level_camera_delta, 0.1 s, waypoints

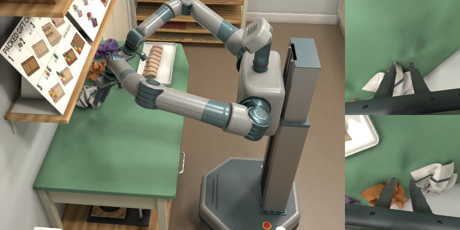R -319 1320 1708, -48 87 4, -49 -23 -84, 37. L -379 1330 1508, -42 91 3, -58 -25 -77, 35. Base. Camera 2195, -1 69 73, 100 2 0

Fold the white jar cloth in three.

R505502511517470497500 L493506528513470493500 B500500500
